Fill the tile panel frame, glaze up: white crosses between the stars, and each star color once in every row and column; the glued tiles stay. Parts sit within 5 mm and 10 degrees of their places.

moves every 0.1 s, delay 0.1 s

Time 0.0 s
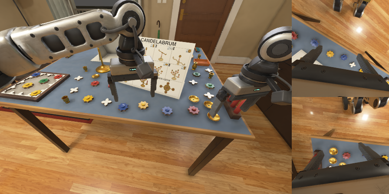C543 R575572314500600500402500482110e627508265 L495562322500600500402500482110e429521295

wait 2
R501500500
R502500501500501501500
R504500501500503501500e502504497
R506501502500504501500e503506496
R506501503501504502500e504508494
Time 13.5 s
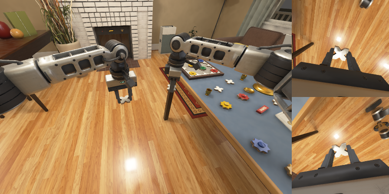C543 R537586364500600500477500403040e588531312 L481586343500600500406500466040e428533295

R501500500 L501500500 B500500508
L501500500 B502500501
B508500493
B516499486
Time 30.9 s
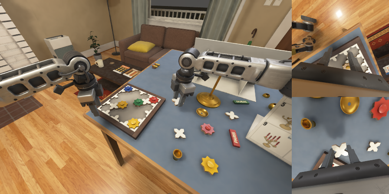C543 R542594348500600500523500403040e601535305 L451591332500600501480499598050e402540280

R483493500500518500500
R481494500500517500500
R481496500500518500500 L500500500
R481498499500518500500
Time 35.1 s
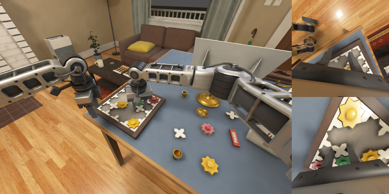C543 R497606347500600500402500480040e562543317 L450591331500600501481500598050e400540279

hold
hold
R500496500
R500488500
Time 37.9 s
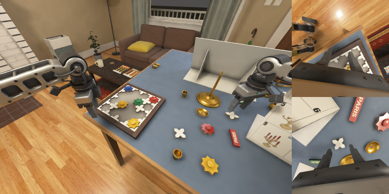C543 R609596338499600500403499478055e629531269 L450590331500600500481500598050e400540279

R501510500
hold
hold
R500500500
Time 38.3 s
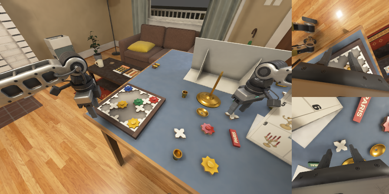C543 R610600338500600500403500477055e629532269 L450590331500600500481500598050e400540279

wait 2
R499504500
R499508500
R499512501
R499515501
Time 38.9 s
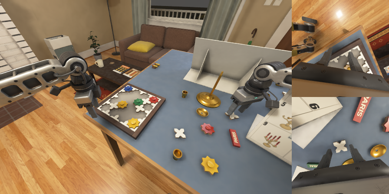C543 R610602338500600500403500477055e629532269 L450590331500600500481500598050e400540279

R499514500
R500510500
R500506500
R500504500
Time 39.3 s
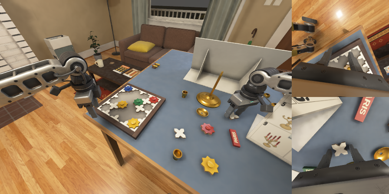C543 R610607338500600500403500477055e628533270 L450590331500600500481500598050e400540279

hold
hold
R500500500500500500460
R500500500500500500460
R500500500500500500460
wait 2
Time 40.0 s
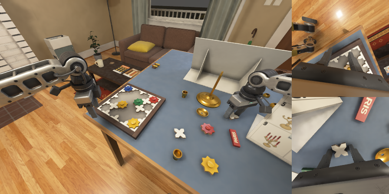C543 R610608338500600500403500477055e628533271 L450590331500600500481500598050e400540279

hold
R500500500500500500460
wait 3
R500492500 L496500493
R499483500 L491500484
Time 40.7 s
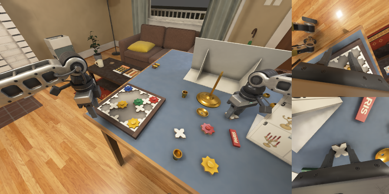C543 R610608338500600500403500477040e628533271 L450590331500600500481500598050e400540279

R494472499 L485500473500501500500
R487465499 L480500464500502500500
R474467499 L477500458500502500500
R460475499 L476501457499502500500
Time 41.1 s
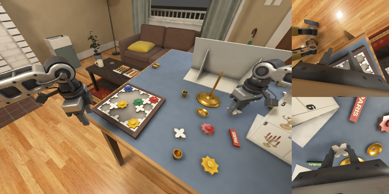C543 R607597338500600500403500477040e628532269 L444590319500600501482499598050e392540270

R451486499e493498519 L479501463
R448495499 L483500470499501500500
R447500499 L489500479
R447501499499501501500 L493500487
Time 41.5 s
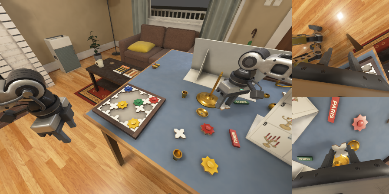C543 R587590337501600500403501477040e626532276 L435591303500600501484499599050e382539254

R447500499 L496500494
R447500499e479502530 L499500498500501500500
R447500499e477500530
R447500499
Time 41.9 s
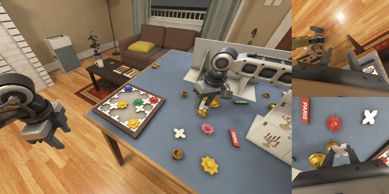C543 R563590337500600500402500478040e617534289 L433591300500600500485500599050e380539250

R447500498
R448500498
R448500499
R447500499501501500500
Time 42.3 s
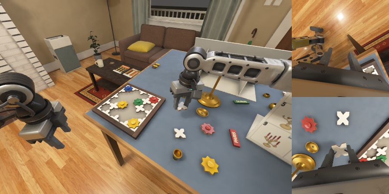C543 R540590336500600499402500478040e604534303 L433590300500600500485500599050e380539251

R447500499e458500523
R447500499e456500520
R447500499500500501500e454500517
R448500499
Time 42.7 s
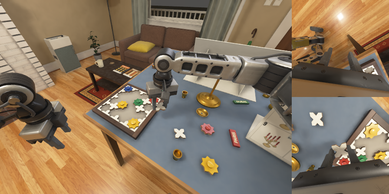C543 R516590336501600500402501479040e585536313 L433591300500600500485500599050e380539251

R450502499
R454506499
R465512499
R477516499
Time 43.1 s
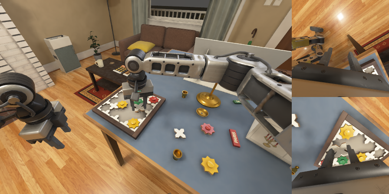C543 R494591335500600500402500479040e564537318 L433591300500600500485500599050e380539251

R489516500 L500500500
R497513500
R500507500500501500500
hold
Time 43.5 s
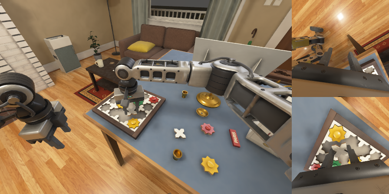C543 R488598335500600500402500479040e558540318 L433591300500600500485500599050e380539251

R500500500500500500500
hold
hold
R501503499
R501506499500501500500
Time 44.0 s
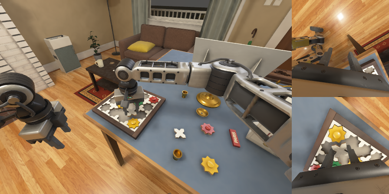C543 R488598335500600500402500479040e558540318 L433591300500600500485500599050e380539250

R500508499
R500509499
R500509499
R500508500
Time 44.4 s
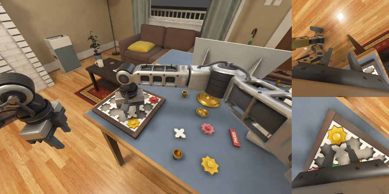C543 R488602334500600500402500480040e558542317 L433591300500600500485500599050e380539250

R500507500e500500500
R500506500
R500505500
R500505500
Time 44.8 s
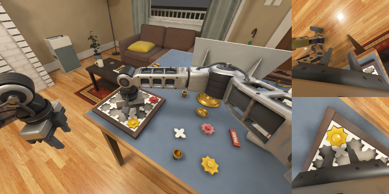C543 R488605334500600500402500480040e558543317 L433591300500600500485500599050e380539250

hold
hold
R500501500500500500510
hold
